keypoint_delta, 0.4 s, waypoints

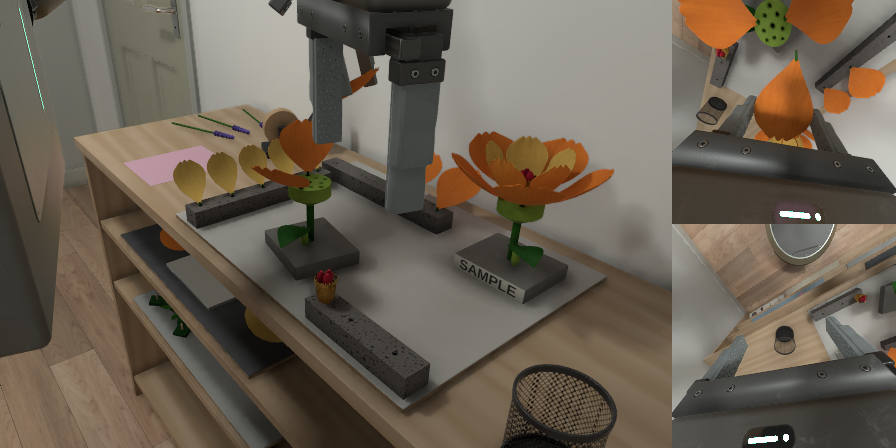R 17 128 336, 0 100 0, -37 0 93, 110. L 32 196 803, 25 95 -18, 47 4 88, 74. Base. Camera 1371, 0 47 88, 100 -1 0

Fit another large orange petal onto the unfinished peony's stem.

R500500500 L481551441523490461487499499 B500500500
